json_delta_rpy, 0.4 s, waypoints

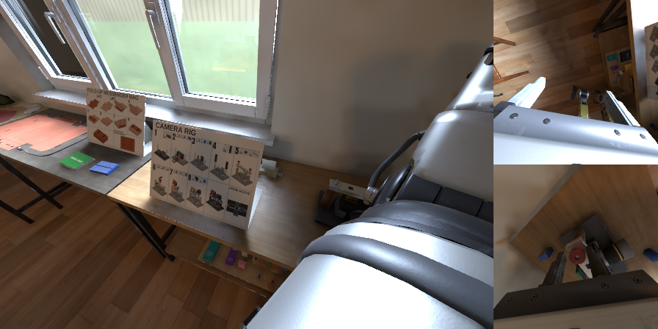R 6 -598 159, 3 -9 -100, -7 99 -9, 39. L 392 281 337, 15 0 -99, 0 -100 0, 110. Base. Head -40 41. Camera 105 -54 537, 58 -48 -66, -64 -76 0

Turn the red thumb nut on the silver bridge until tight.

{"right": {"position": {"x": -1.2, "y": 0.3, "z": 0.5}, "rotation": {"roll": 4.9, "pitch": 1.5, "yaw": 20.5}}, "left": {"position": {"x": 0.4, "y": -0.8, "z": 0.2}, "rotation": {"roll": 0.2, "pitch": 0.2, "yaw": -0.8}}}
